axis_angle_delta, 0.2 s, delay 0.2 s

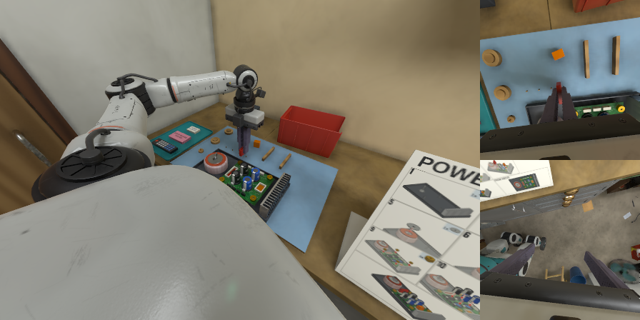R 275 -416 216, 0 0 -100, 0 -100 0, 128. L 396 485 49, 0 0 -100, 38 -93 0, 10. Base. Head 58 42. Camera 115 71 441, 40 63 -67, 84 -54 0

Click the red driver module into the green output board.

right position: 0.0 0.0 0.0
left position: -5.4 -4.0 4.6; rotation: -0.54 0.25 -0.80 0.6; gripper: 0.0
base: 0.0 0.0 0.0
head: -0.1 0.0
